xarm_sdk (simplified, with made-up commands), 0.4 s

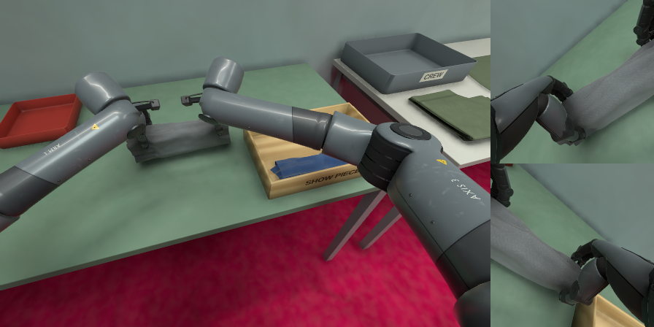R 679 88 95, -1 -1 -100, 97 26 -1, 57, tips 17 10 124, 27 84 125, 6 83 124, -15 77 121. L 626 289 95, -1 -1 -100, -96 -27 1, 59, tips 15 -8 124, 27 -83 125, 6 -84 125, -15 -77 121. Base. Head 0 49. Camera 129 1 535, 66 0 -75, 0 -100 0
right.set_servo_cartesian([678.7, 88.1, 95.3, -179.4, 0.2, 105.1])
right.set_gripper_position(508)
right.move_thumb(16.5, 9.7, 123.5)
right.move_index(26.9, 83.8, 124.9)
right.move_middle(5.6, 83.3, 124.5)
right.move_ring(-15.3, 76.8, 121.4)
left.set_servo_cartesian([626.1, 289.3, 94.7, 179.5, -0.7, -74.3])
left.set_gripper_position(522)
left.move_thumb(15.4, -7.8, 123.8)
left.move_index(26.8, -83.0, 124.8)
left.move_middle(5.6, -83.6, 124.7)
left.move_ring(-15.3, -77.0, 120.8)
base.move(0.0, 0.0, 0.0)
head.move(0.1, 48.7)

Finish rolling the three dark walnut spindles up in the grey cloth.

right.set_servo_cartesian([680.0, 88.7, 83.7, -180.0, 0.4, 105.9])
right.set_gripper_position(376)
right.move_thumb(16.8, 20.6, 123.4)
right.move_index(26.0, 76.1, 124.6)
right.move_middle(5.6, 79.5, 124.6)
right.move_ring(-15.3, 76.6, 121.4)
left.set_servo_cartesian([624.0, 289.2, 83.6, 180.1, -0.9, -73.6])
left.set_gripper_position(391)
left.move_thumb(17.1, -24.2, 122.8)
left.move_index(25.8, -74.2, 124.1)
left.move_middle(5.6, -77.7, 123.8)
left.move_ring(-15.5, -77.5, 120.8)
head.move(0.2, 48.6)
